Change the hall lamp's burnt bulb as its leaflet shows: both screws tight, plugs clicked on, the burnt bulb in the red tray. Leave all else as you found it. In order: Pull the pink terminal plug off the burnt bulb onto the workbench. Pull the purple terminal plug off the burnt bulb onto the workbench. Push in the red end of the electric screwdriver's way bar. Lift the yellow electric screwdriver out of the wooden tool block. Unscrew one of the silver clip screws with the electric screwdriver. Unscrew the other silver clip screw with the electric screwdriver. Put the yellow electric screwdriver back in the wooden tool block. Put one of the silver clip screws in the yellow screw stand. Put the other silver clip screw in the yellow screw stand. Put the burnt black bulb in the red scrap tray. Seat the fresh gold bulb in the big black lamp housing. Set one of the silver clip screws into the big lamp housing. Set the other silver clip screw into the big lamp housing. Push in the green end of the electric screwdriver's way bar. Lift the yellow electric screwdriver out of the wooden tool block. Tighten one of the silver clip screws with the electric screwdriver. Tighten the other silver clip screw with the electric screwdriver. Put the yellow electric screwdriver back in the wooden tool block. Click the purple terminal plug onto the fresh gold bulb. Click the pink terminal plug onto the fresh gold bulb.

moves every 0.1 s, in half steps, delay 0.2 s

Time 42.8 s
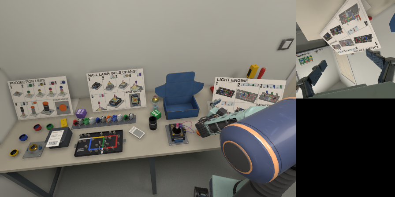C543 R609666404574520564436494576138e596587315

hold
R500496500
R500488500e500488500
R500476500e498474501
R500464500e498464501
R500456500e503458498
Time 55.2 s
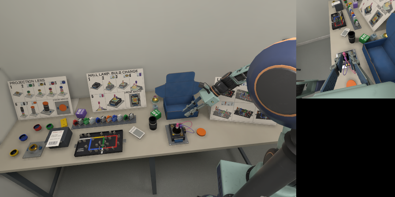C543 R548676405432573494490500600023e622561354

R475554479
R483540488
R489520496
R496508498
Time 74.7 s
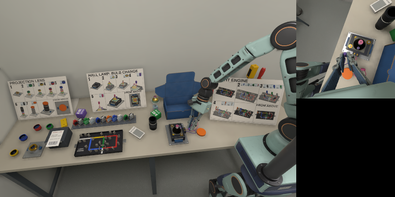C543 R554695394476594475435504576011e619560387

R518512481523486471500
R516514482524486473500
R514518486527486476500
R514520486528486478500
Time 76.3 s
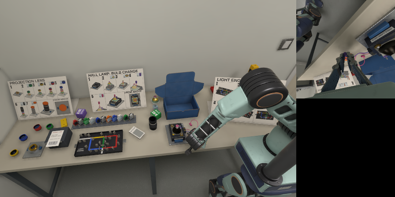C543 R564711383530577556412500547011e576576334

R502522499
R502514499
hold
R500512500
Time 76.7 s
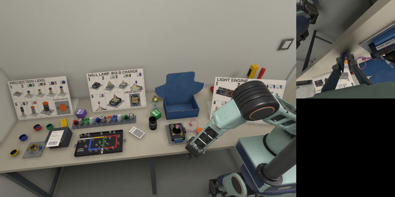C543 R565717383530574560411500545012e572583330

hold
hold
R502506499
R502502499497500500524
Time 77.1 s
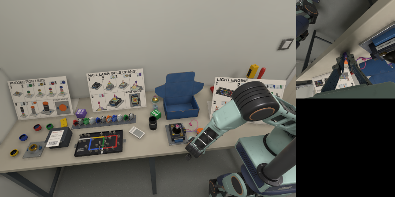C543 R565717383530574560411499545012e572583330

hold
hold
hold
R498502501500500500500
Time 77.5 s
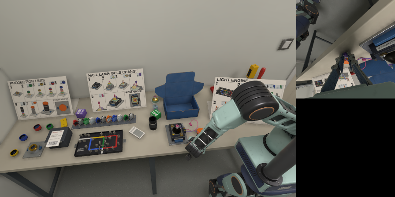C543 R565717383530575560411500545021e572583331

hold
hold
hold
hold
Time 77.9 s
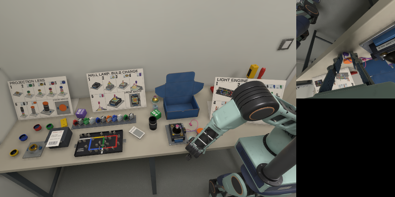C543 R565717383530574560411500545035e572583330

R499496498
R495490494
R492474483
R487460474
R487442474502506503500
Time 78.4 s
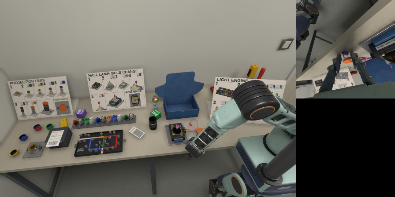C543 R564716382530575560411500545036e572582331

R489428480502512506500
R498420497503518508500
R506418513506526511500
R511424527508532514500e546458512
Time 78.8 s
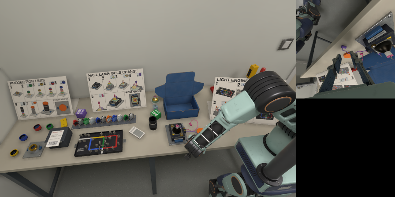C543 R562704377530575559413497549036e580573331

R513430533508534514500
R513436536510534513500
R510444538510534513500
R510450538510534513500
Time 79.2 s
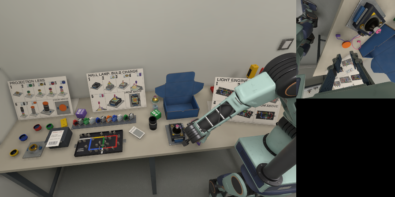C543 R564687381535576555426486566036e590563335

R510450541511534514500
R511454540511534514500
R510458538510534513500
R510458541510534513500
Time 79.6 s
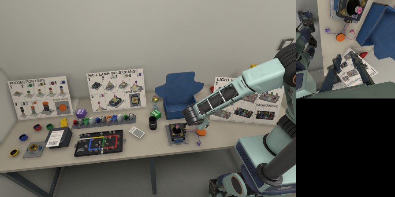C543 R566675390541576550448474581036e597558339

R512460541510534513500
R515460542510534513500
R514462543512534511500
R514464543512534511500
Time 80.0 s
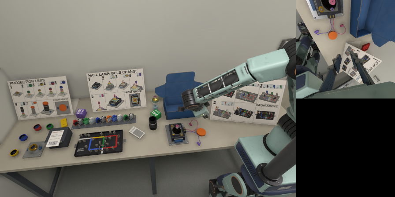C543 R569666399545578544474464590036e601556343

R516466543512536511500
R516468543510534513500
R516468543512534511500
R518468545512534511500e499500508
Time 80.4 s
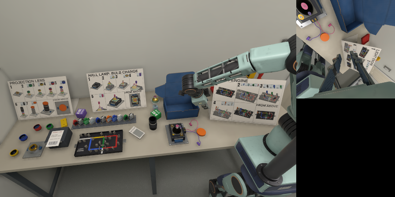C543 R572657408548579538502456590036e603555346

R519472543512534511500
R521474545512534511500
R522474547510534510500
R522476547510534510500
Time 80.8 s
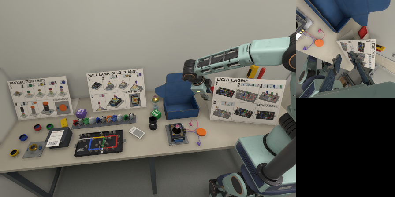C543 R576650418550581531530451582036e603554349

R525478547512534508500
R526480546512534508500
R526480546512534508500
R527482547510534510500
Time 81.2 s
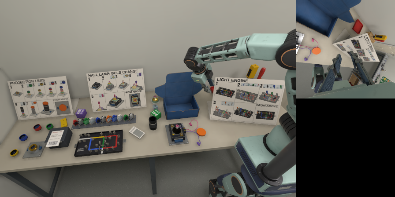C543 R581645428550583524553448567036e603555353

R529484546510534510500
R518492526507520505500
hold
hold
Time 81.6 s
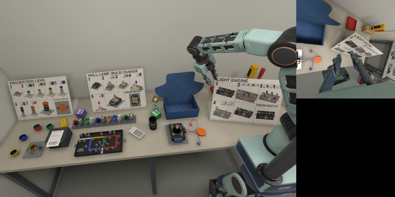C543 R587641439550585517572449546036e602557359

R497500500
hold
R507498512504508502500
R521492529508522507500
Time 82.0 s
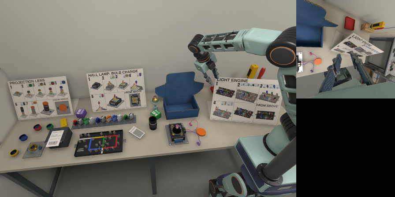C543 R588641440550585517574448543036e601557359

R533490545509532508500
R537490550512536508500
R537490550512536508505
R539492549512536508500
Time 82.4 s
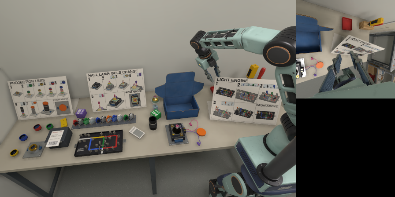C543 R592639445549586514581450530036e601558362

R543494550512536508534
R541496549511534507500
R544496549512536508528e494520538
R544500549512534508500
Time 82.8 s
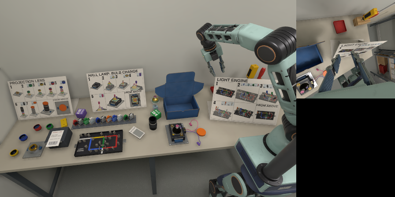C543 R600637456546589508589454502047e600561370

R547502549513534507500
R550502547512536506500
R552504546511536507500
R554508549512536508500
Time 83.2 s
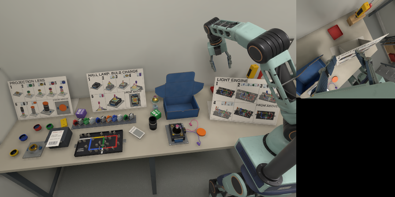C543 R610637467542591504588461474075e599565380

R557510549513536507500
R557510546512534506500
R559510545511534507500
R563514544511534507500
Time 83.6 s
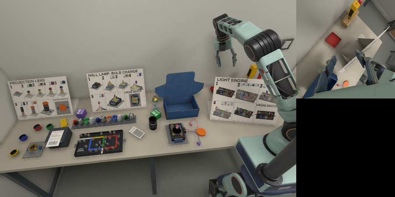C543 R622638478537593500579469447075e602570390

R566518545512536506500
R568518543512536506500
R569522542512536506500
R572524542512534506500
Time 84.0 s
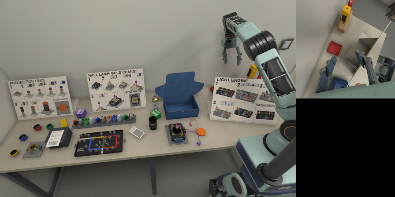C543 R635641488532595499563477426075e608576402

R576528541512534506500
R576532541512536506500
R579538542512536506500
R581546540512534506500
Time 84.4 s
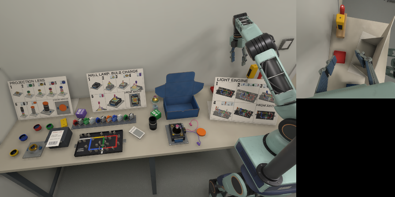C543 R651647497527596498542487410075e617582412

R576550537512530506500
R565548533511526504500
R550540527507520502500
R532528518504512502500
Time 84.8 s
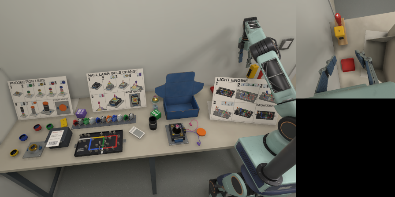C543 R668656506523597500517496402075e630592422

R517516509504506502500
hold
hold
R498500501
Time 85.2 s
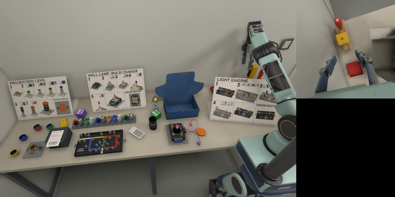C543 R676663511521598501507500400075e637598426

hold
hold
hold
hold
R507506499
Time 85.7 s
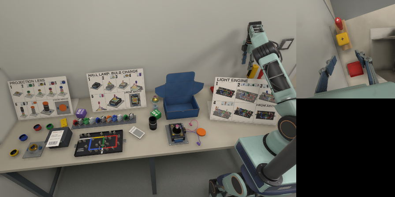C543 R676663511521598502507500400075e637598426

R519516498499500498496
R534532498500498497500
R544546498500496497485e505518509
R550552496
R550550499500498497491
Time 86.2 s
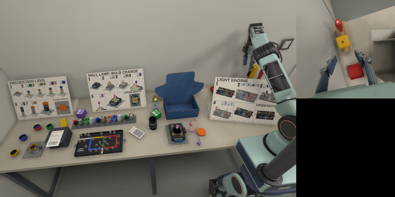C543 R680667511522598502507500400071e638599426

R542544498500498497500
R528536500
R517524502
R510512500
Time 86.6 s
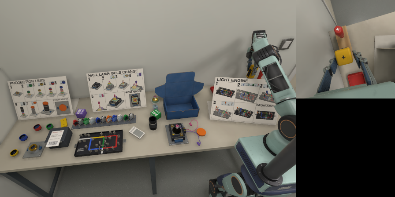C543 R690677510523597502509499400056e641603429

R503504500
hold
hold
R500500500500500500460
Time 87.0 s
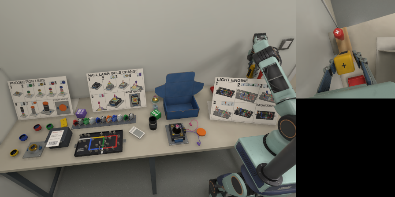C543 R693681510523597502510499400056e642605429

R500500500500500500460
R500500500500500500460
R500500500500500500460
R500500500500500500490
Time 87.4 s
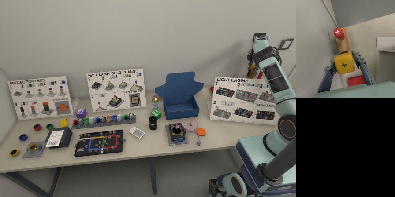C543 R693681511523597502510499400045e643605429

R500500500500500500490
R500500500500500500490
hold
hold
